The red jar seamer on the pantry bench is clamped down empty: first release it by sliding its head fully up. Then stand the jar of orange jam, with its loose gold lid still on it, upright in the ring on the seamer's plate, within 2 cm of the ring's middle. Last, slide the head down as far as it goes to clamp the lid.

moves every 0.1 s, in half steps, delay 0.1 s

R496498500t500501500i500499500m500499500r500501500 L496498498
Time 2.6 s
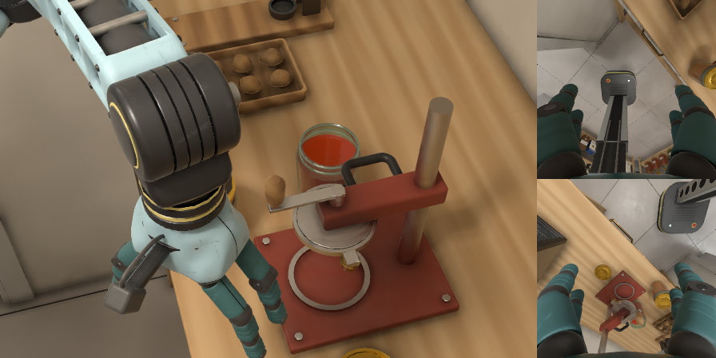C552 R483652338500600500413500550112t519434631i519566631m481566631r481434631e442612401 L413653458500600500587500451112t519566631i519434631m481434631r481566631e338615462

R504498508498502498500t500512500i500488500m500488500r500512500
R515498521492508494500
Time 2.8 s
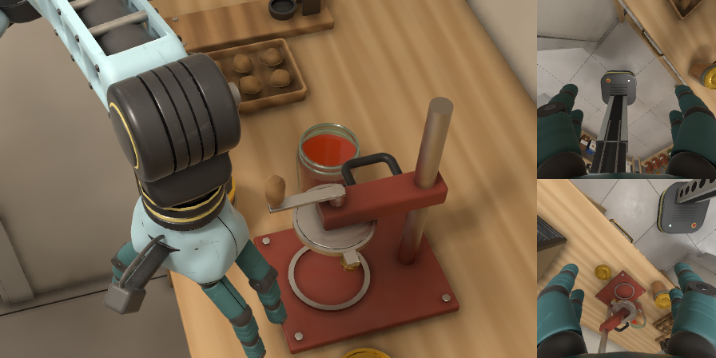C552 R483652338500600500413500550112t519435631i519565631m481565631r481435631e442612400 L413653458500600500587500451112t519566631i519434631m481434631r481566631e338615462

R530500543486514491500t500511499i500489499m500489499r500511499
R544500564477520485500t500511499i500490499m500490499r500510499 L496500500
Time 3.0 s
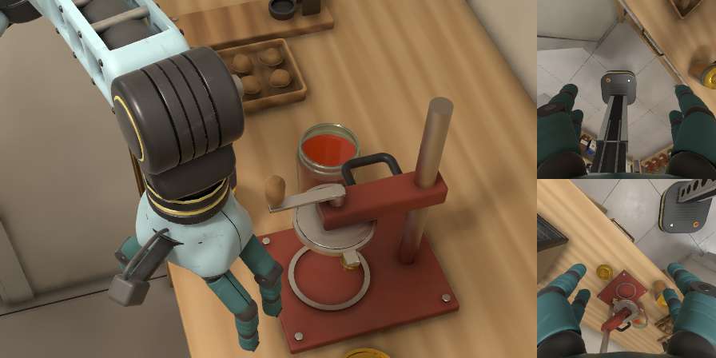C552 R485652340502600498414502551094t519445631i519555632m481555632r481445632e441612401 L413653458500600500587500451112t519566631i519434631m481434631r481566631e338615462

R557502584473524481500t500512500i500489500m500489500r500511500
R568506596471528475500t500513500i500488500m500488500r500512500
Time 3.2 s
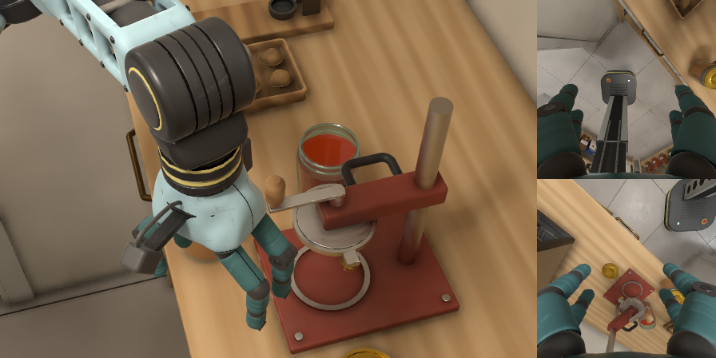C552 R489652345505599491417509556082t519452631i519550631m481550631r481450631e439616405 L413653458500600500587500451112t519566631i519434631m481434631r481566631e338615462

R572510601471528469500t500513500i500488500m500488500r500512500
R576514605473526465500t500512500i500488500m500488500r500512500
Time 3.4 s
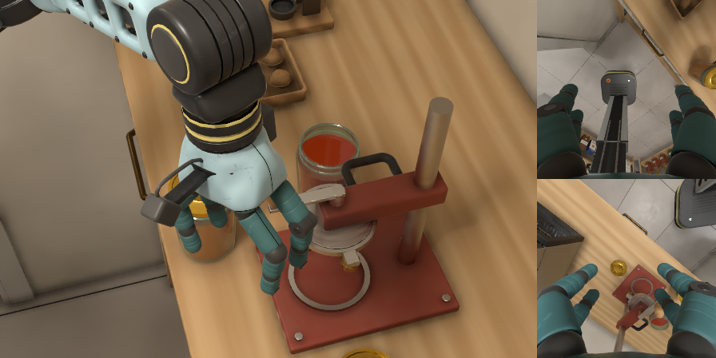C552 R494653352510598482423519561067t519460631i519543631m481543631r481457631e435621409 L413653458500600500587500451112t519566631i519434631m481434631r481566631e338615462

R576520607473524463500t500512500i500488500m500488500r500512500
R576526611476522461500t500511500i500488500m500488500r500512500
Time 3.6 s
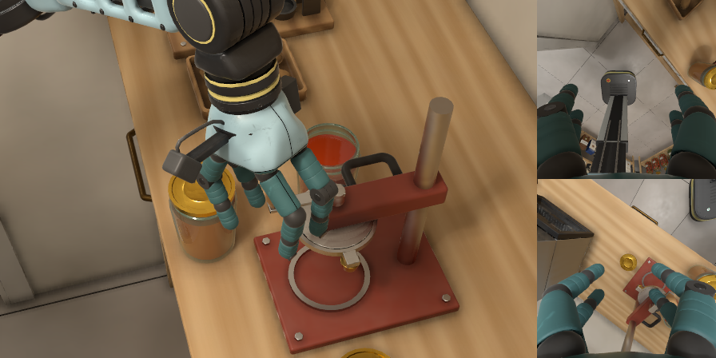C552 R501654360517595473430531564052t519468631i519536631m481536631r481464631e432627413 L413653458500600500587500451112t519566631i519434631m481434631r481566631e338615462

R576536615478520459500t500505500i500489500m500489500r500511500
R575544617480516455500t500504500i500495500m500495500r500505500
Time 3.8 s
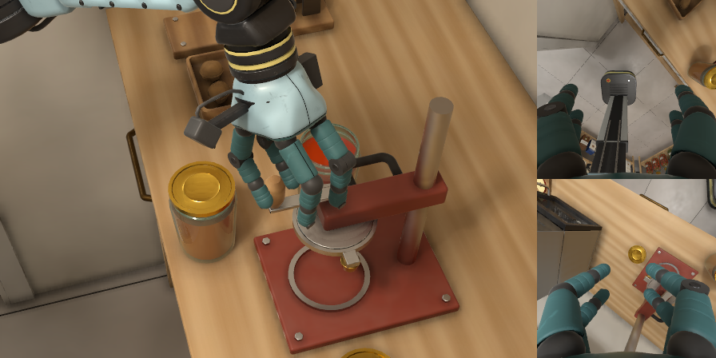C552 R507656369525590465438542566038t519475631i519529631m481529631r481471631e429632416 L413653458500600500587500451112t519566631i519434631m481434631r481566631e338615462

R567554620482512453500t500501500
R557564620486510452500t500507499i500492498m500492498r500508498
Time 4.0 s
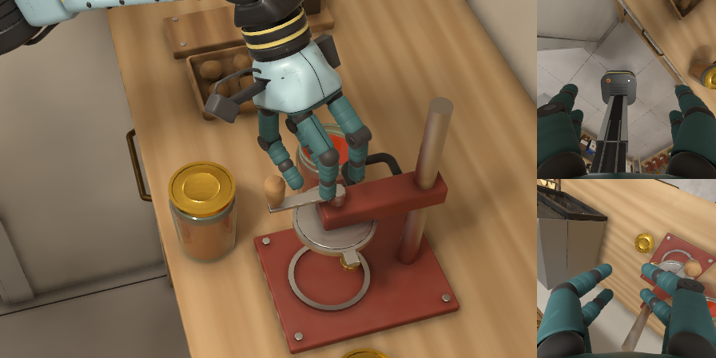C552 R514659378533585459446553566033t519476631i519526631m481526631r481474631e426638417 L413653458500600500587500451112t519566631i519434631m481434631r481566631e338615462

R543576620492506452500t500501500i500498500m500498500r500502500
R531584619498500452500t500505499i500491498m500491498r500509498
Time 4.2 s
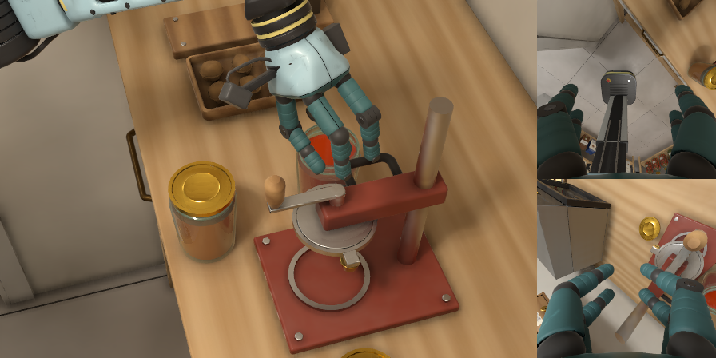C552 R518664388542578454455562565027t519479631i519522631m481522631r481477631e423645418 L413653458500600500587500451112t519566631i519434631m481434631r481566631e338615462

R516590613504494450500t500497501i500501501m500501501r500499501
R506592610510490450500e440592490
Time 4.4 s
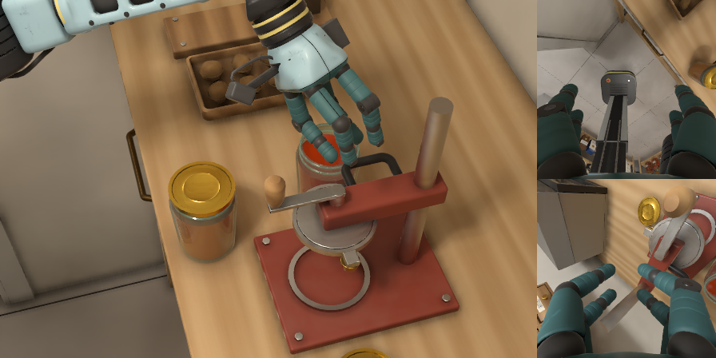C552 R521671397551572453464568564023t519480630i519520630m481520630r481480630e420651418 L413653458500600500587500451112t519566631i519434631m481434631r481566631e338615462

R496586598512486452500m500504501e443602478
R491580586512484456500t500499500i500502500r500498500e451604466
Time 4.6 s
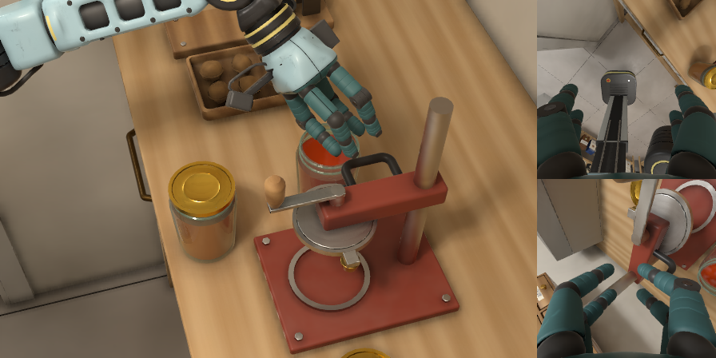C552 R522678406562565456472570565028t519477631i519522631m481522631r481478631e415657418 L413653458500600500587500451112t519566631i519434631m481434631r481566631e338615462

R489566568513484463500e462594459
R490550550509486472500e476576461
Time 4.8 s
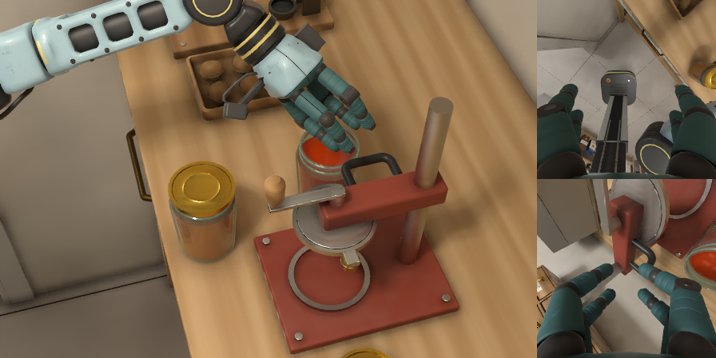C552 R522684413571559461478571566030t519477631i519523631m481523631r481477631e411666416 L413653458500600500587500451112t519566631i519434631m481434631r481566631e338615462

R493532532507490482500e489554468
hold
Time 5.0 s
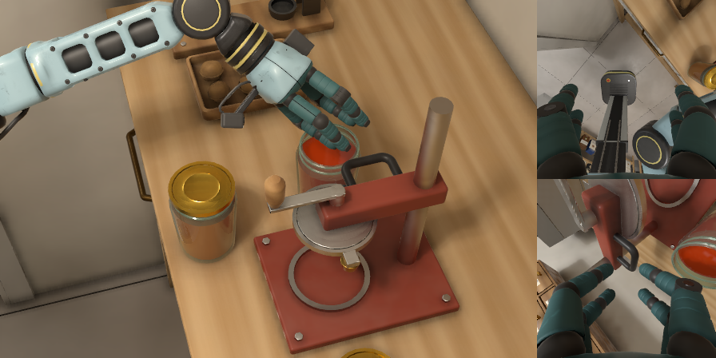C552 R521688417576554465481571568030t519477631i519523631m481523631r481477631e408672413 L413653458500600500587500451112t519566631i519434631m481434631r481566631e338615462

hold
hold
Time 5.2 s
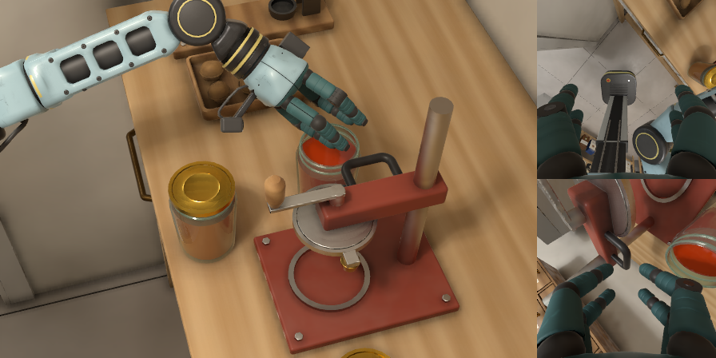C552 R521690418578553467481571568030t519477631i519523631m481523631r481477631e408676411 L413653458500600500587500451112t519566631i519434631m481434631r481566631e338615462

hold
hold
R496498498
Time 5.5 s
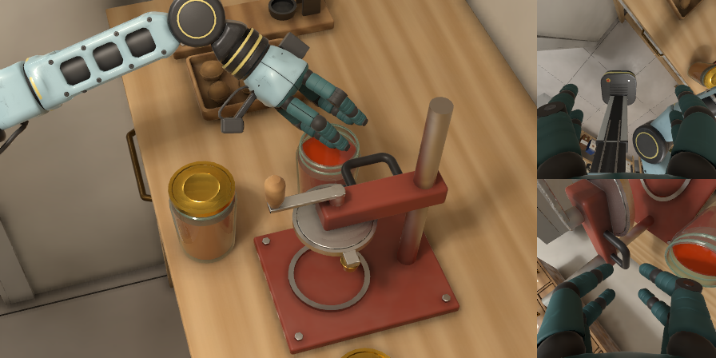C552 R521690418578553467481571568030t519477631i519523631m481523631r481477631e407676410 L413653458500600500587500451112t519566631i519434631m481434631r481566631e338615462

R494496498
hold
R494494498
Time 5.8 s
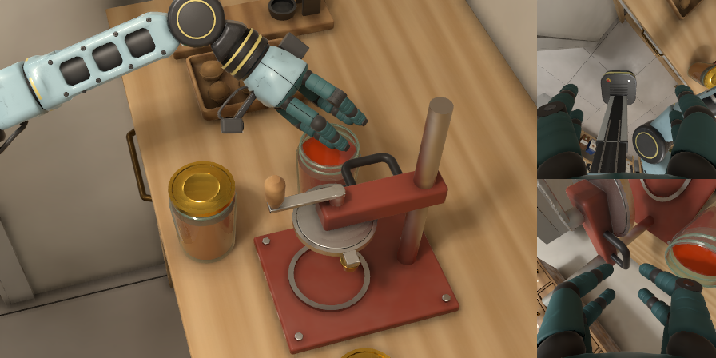C552 R521690418578553467481571568030t519477631i519523631m481523631r481477631e407676410 L413653458500600500587500451112t519566631i519434631m481434631r481566631e338615462

hold
hold
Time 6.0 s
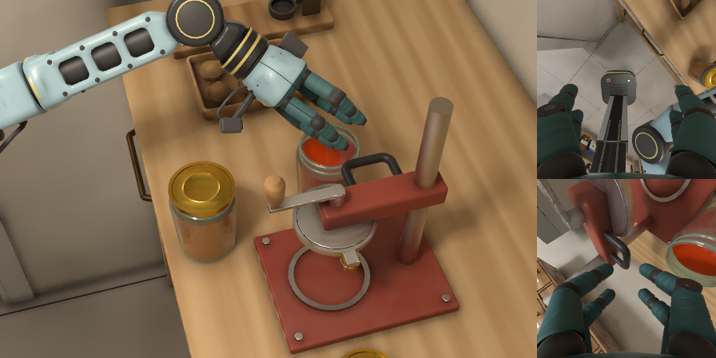C552 R521690418578553467481571568030t519477631i519523631m481523631r481477631e407676410 L413653458500600500587500451112t519566631i519434631m481434631r481566631e338615462

hold
R510506494e518508489
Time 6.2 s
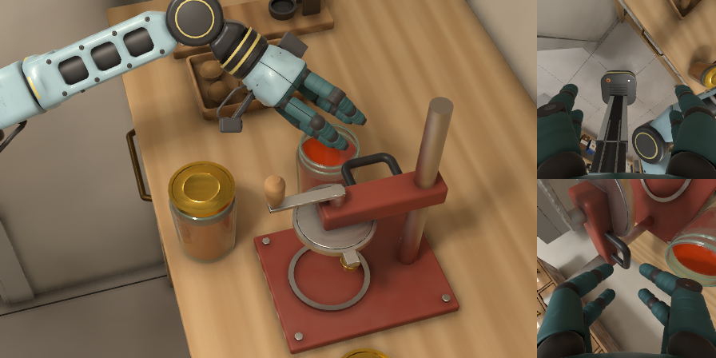C552 R521689418578553467481571568030t519477631i519523631m481523631r481477631e407676410 L413653458500600500587500451112t519566631i519434631m481434631r481566631e338615462

R524516487e533516479
R539528480e545516474
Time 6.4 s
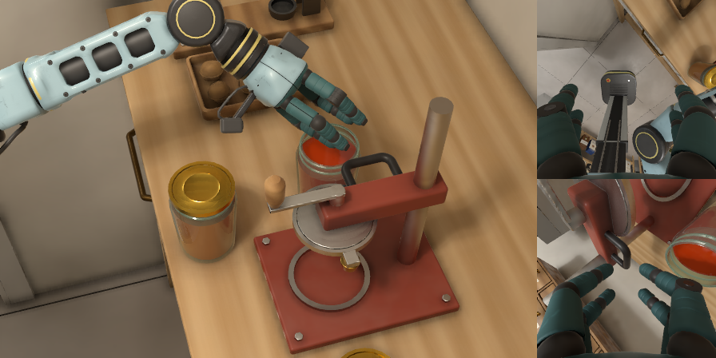C552 R522690418578552467481571568030t519477631i519523631m481523631r481477631e407676410 L413653458500600500587500451112t519566631i519434631m481434631r481566631e338615462

R547532476e547510476
R545530478e543504480
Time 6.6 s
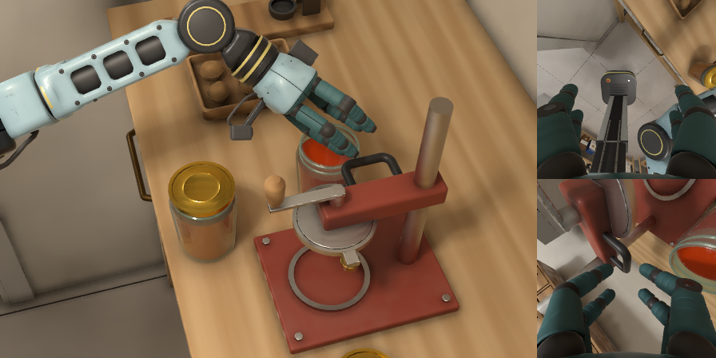C552 R525692417578553467482571568030t519477631i519523631m481523631r481477631e411678408 L413653458500600500587500451112t519566631i519434631m481434631r481566631e338615462

R535524481
R522514487
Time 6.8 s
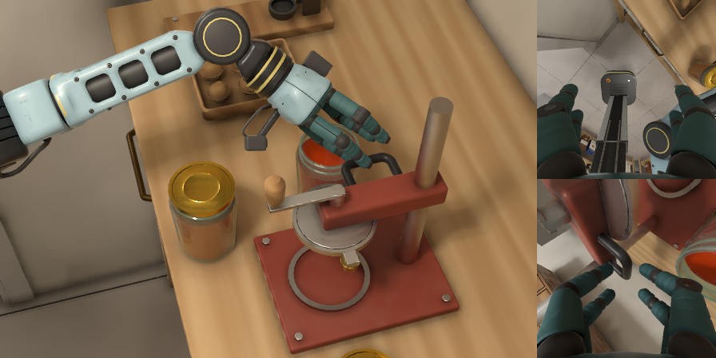C552 R529695415578553467481571568030t519477631i519523631m481523631r481477631e414679406 L413653458500600500587500451112t519566631i519434631m481434631r481566631e338615462

hold
hold
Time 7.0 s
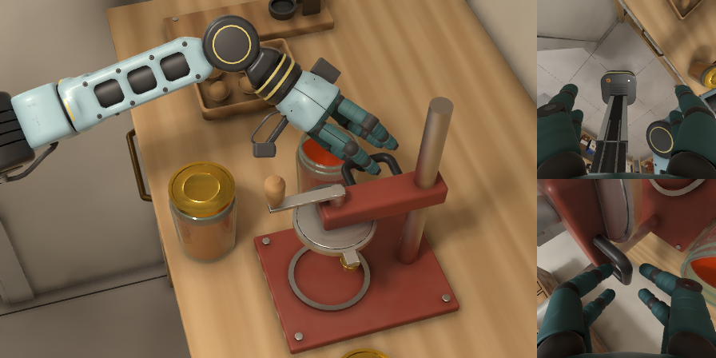C552 R531696414578553467481571568030t519477631i519523631m481523631r481477631e416679405 L413653458500600500587500451112t519566631i519434631m481434631r481566631e338615462

hold
hold
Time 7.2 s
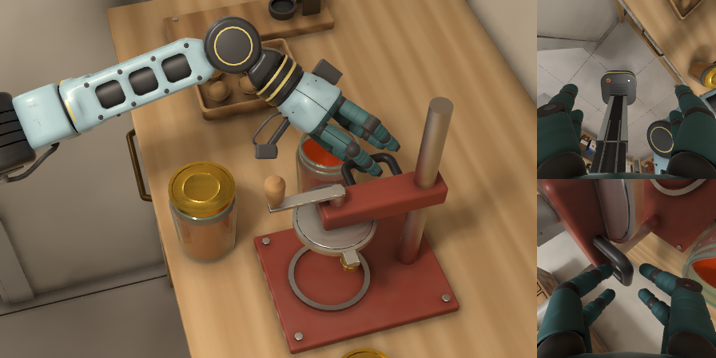C552 R531696414578553467481571568030t519477631i519523631m481523631r481477631e417679405 L413653458500600500587500451112t519566631i519434631m481434631r481566631e338615462

Rt500506500i500495500m500495500r500505500
hold
Rt500506500i500495500m500495500r500505500
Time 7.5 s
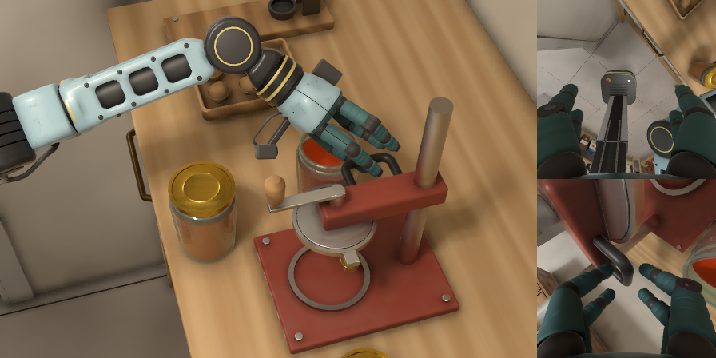C552 R531697414578553467481571568028t519478631i519522631m481522631r481478631e417679405 L413653458500600500587500451112t519566631i519434631m481434631r481566631e338615462

Rt500506500i500495500m500495500r500505500
Rt500506500i500495500m500495500r500505500
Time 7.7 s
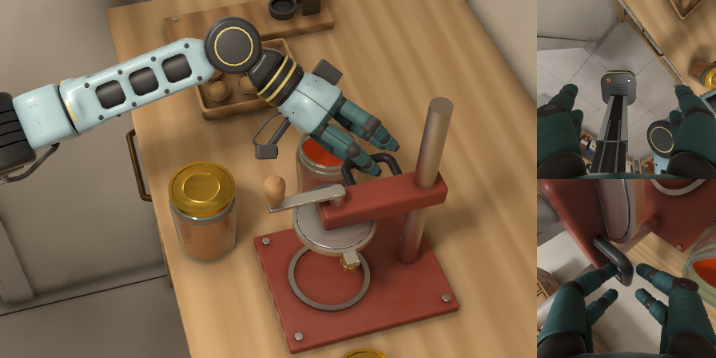C552 R531697414578553467481571568020t519483631i519519631m481519631r481481631e417679405 L413653458500600500587500451112t519566631i519434631m481434631r481566631e338615462

Rt500506500i500495500m500495500r500505500
Rt500506500i500495500m500495500r500505500
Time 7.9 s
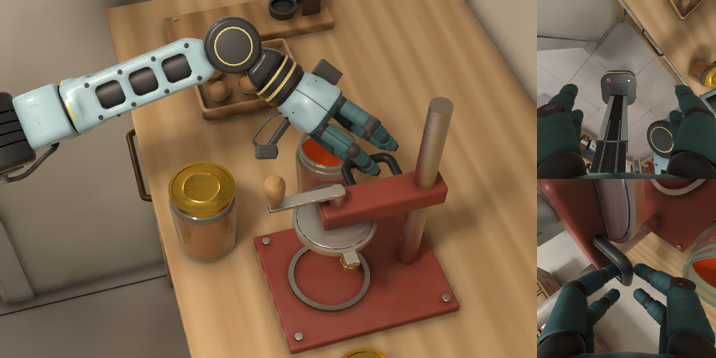C552 R531696414578553467481571568013t519487631i519516631m481516631r481484631e417679405 L413653458500600500587500451112t519566631i519434631m481434631r481566631e338615462

Rt500506500i500495500m500495500r500505500
Rt500506500i500495500m500495500r500505500
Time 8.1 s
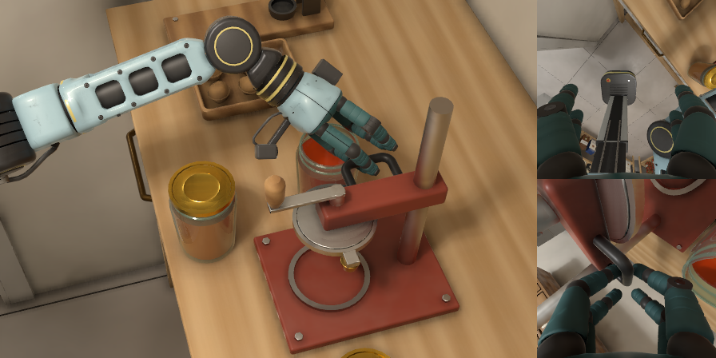C552 R531696414578553467481571568007t519490631i519513631m481513631r481487631e417679405 L413653458500600500587500451112t519566631i519434631m481434631r481566631e338615462

Rt500501500i500495500m500495500r500505500
R496494500i500499500m500495500r500505500
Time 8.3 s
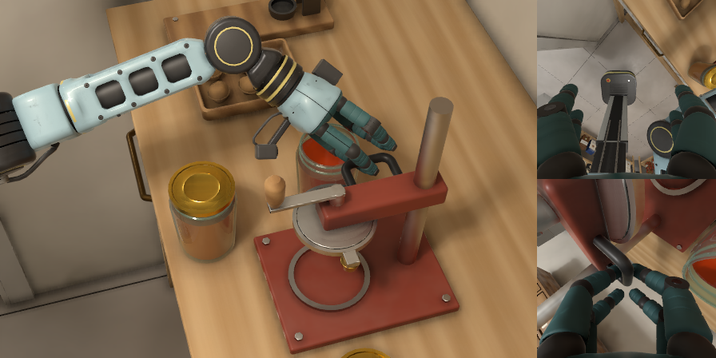C552 R531696414578553467481571568002t519493632i519510631m481510631r481490631e417679405 L413653458500600500587500451112t519566631i519434631m481434631r481566631e338615462

R496488500t500502499i500499500r500503500
R496476500t500512494i500486493m500487493r500512493
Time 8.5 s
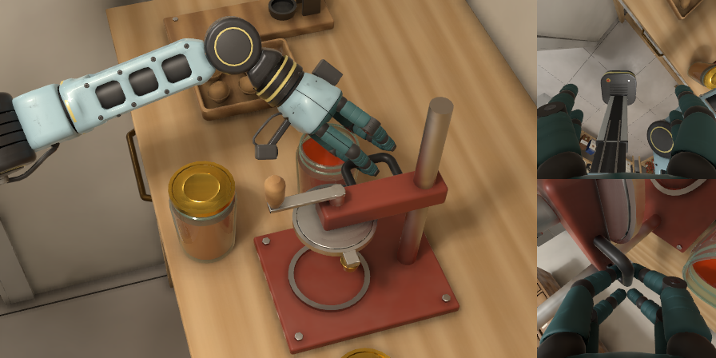C552 R531697414578553467481571568001t519492632i519510632m481508631r481493631e417679405 L413653458500600500587500451112t519566631i519434631m481434631r481566631e338615462

R496464500t500518491i500476487m500478487r500521487
R496448500t500522487i500466477m500471479r500529480
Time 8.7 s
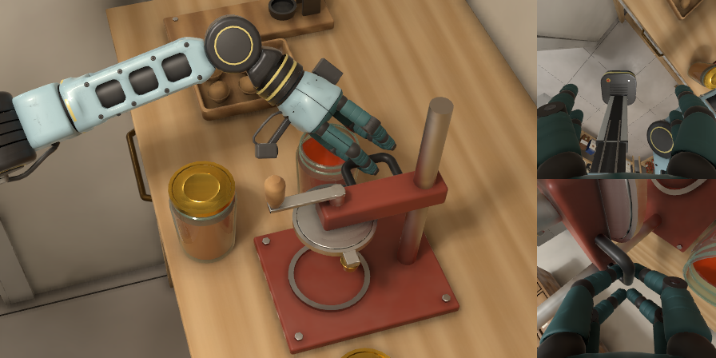C552 R532696414578553467481571568000t519494631i519511632m481506631r481494631e417678405 L413653458500600500587500451112t519566631i519434631m481434631r481566631e338615462

R494430502t499522486i500461472m500469476r500531477
R492420504t499522485i500458467m500466472r500534473
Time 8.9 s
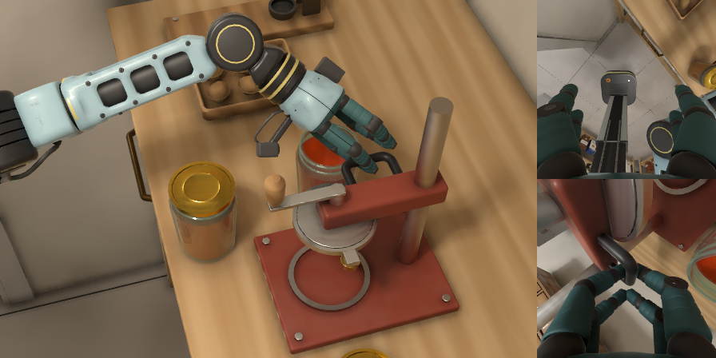C552 R532694413578553467481570568000t519498630i519511632m481505630r481495630e417678406 L414653458500600500587500451112t519566631i519434631m481434631r481566631e338615462

R492422504t499524483i500456463m500464469r500537469
R492430504
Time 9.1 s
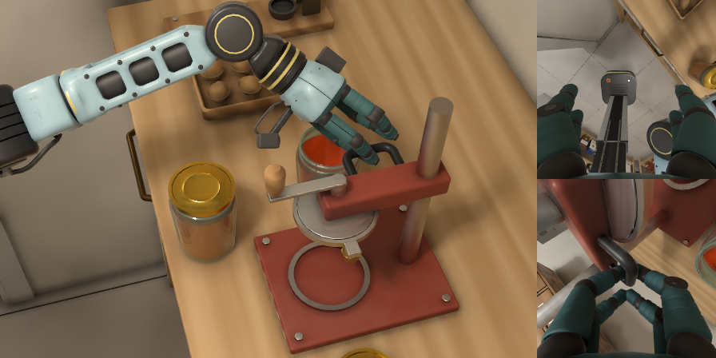C552 R532690413578553467481570568000t519499629i519510631m481504630r481495630e417676407 L413653458500600500587500451112t519566631i519434631m481434631r481566631e338615462

R490440506t499523483i500462468
R490450508t499523483i500461467
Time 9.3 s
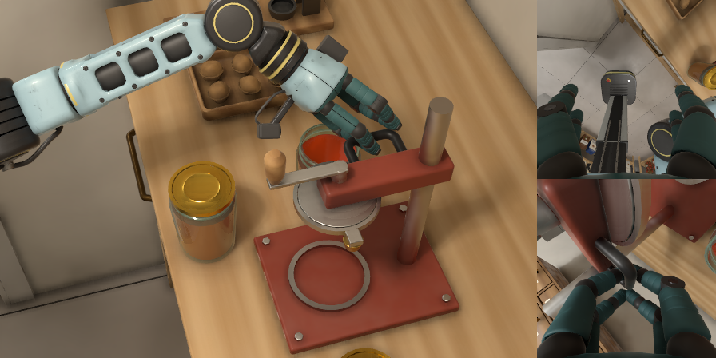C552 R532685413578553467481570568000t519501628i519507631m481504630r481495630e417675408 L413653458500600500587500451112t519566631i519434631m481434631r481566631e337615462

R490460508
R490470508i500460466m500463469
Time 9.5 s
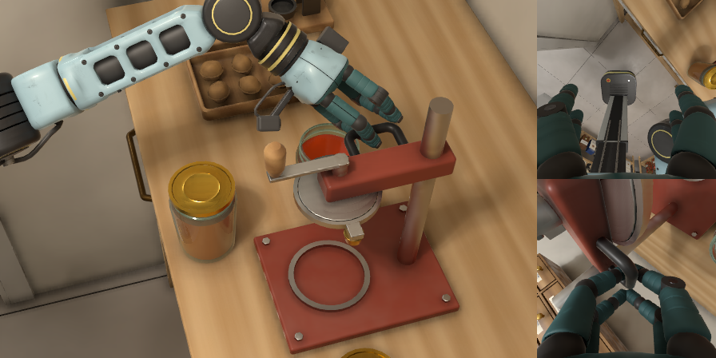C552 R532682413578553467481571568000t519501628i519508631m481504630r481495630e417674409 L413653458500600500587500451112t519566631i519434631m481434631r481566631e337615462

Rm500463468
R490476508
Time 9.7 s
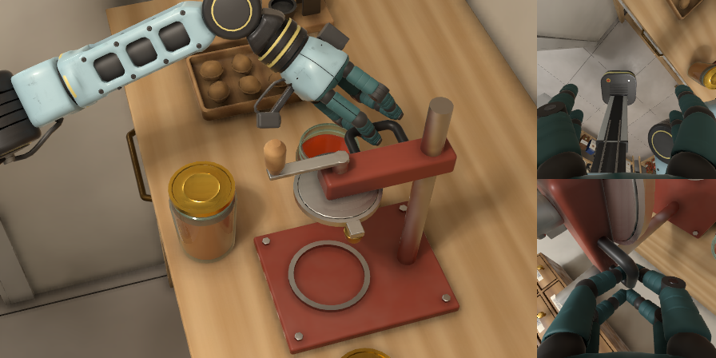C552 R532681413578553467481571568000t519501628i519509632m481504630r481495630e418673409 L413653458500600500587500451112t519566631i519434631m481434631r481566631e337615462

hold
Ri500458464
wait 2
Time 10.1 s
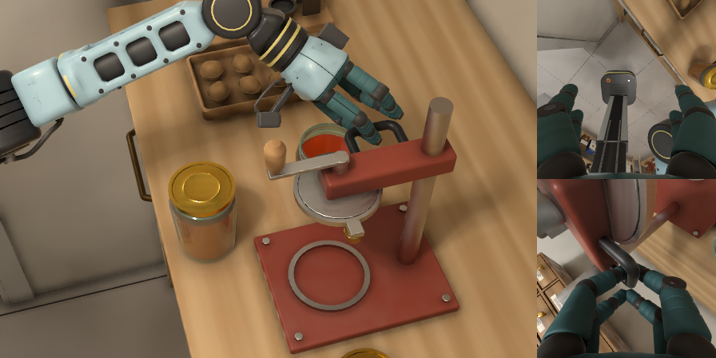C552 R532681412578553467481571568000t519501628i519510632m481504630r481495630e417673409 L413653458500600500587500451112t519566631i519434631m481434631r481566631e337615462

R490484510t499508495i500474485m500480488r500520488
R490488510t499494502i500498499m500502501r500498501
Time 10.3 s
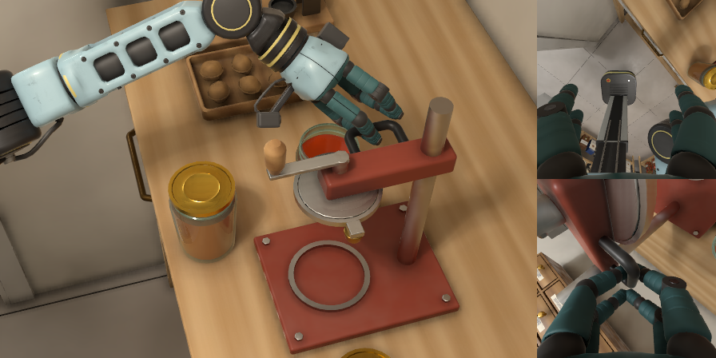C552 R532681412578553467481571568000t519501628i519510632m481504630r481495630e417673409 L413653458500600500587500451112t519566631i519434631m481434631r481566631e337615462

R490492510t499482502i500510499m500514501r500486501
R492496508t499475502i500519498m500520501r500480501
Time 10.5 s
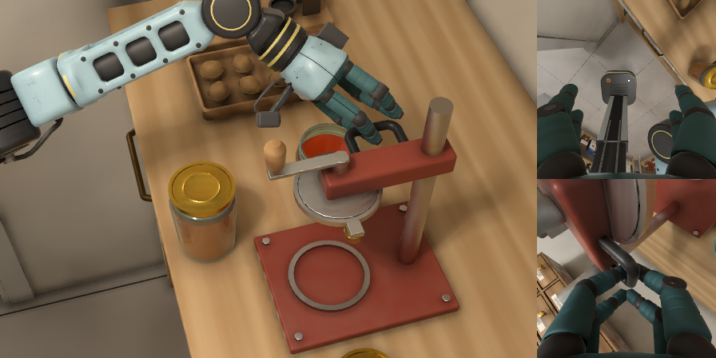C552 R532681413579552467481571568000t519499629i519511633m481505630r481494630e417673409 L413653458500600500587500451112t519566631i519434631m481434631r481566631e337615462

R494502502t500477500i500518496
R496506498t500489500i500510498r500490500
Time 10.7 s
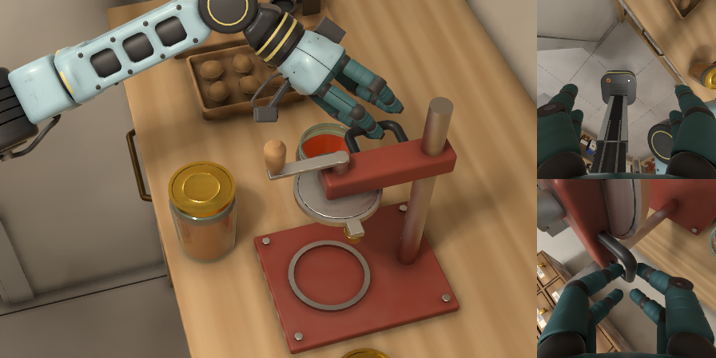C552 R531680414579552467482571568019t519485631i519519632m481515631r481484631e417673409 L412653459500600500587500451112t519566631i519434631m481434631r481566631e337615462

R488496498t500498500i500501500
R472484505i500497501
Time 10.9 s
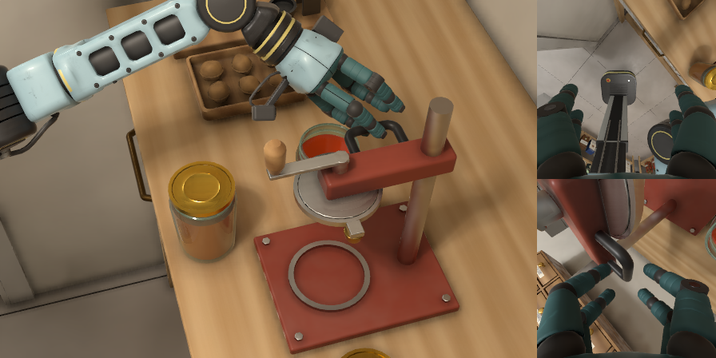C552 R531680415579552467481571568040t519473631i519529630m481524631r481476631e418673409 L412653459500600500587500451112t519566631i519434631m481434631r481566631e338615462

R454470514e474504507
R443462522e476512501 L492498502
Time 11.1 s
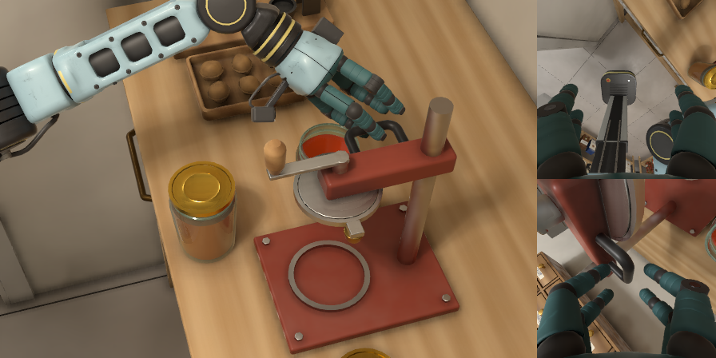C552 R530680414578553467481571568037t519474631i519528631m481525631r481475631e417673410 L413653458500600500587500451112t519566631i519434631m481434631r481566631e338615462

R445462524i500499500e482514497
R455470518i500499500e490512494
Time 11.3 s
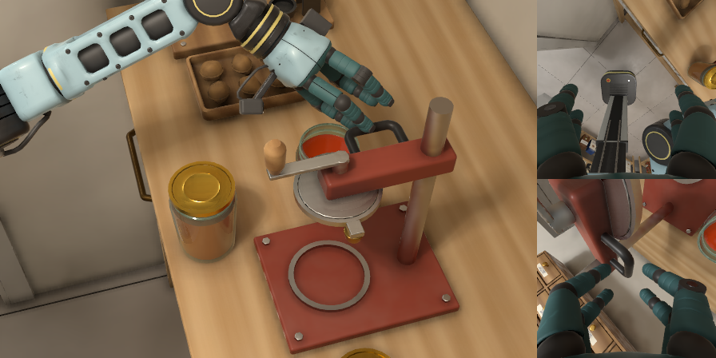C552 R526677416579553467481571568036t519474631i519526631m481525631r481475631e414674410 L413653458500600500587500451112t519566631i519434631m481434631r481566631e338615462

R472480509
hold
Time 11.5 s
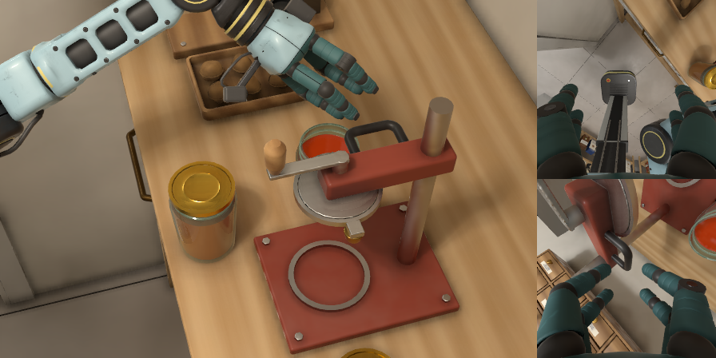C552 R522675418579552467481571568035t519475631i519526631m481525631r481475631e413675410 L413653459500600500587500451112t519566631i519434631m481434631r481566631e338615462

hold
hold
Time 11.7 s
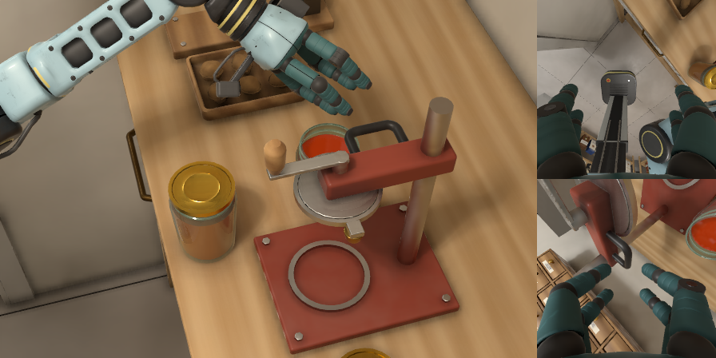C552 R521674418579553467481571568035t519475631i519526631m481525631r481475631e412675409 L413653458500600500587500451112t519566631i519434631m481434631r481566631e338615462

hold
R496498500
hold
Re512508492
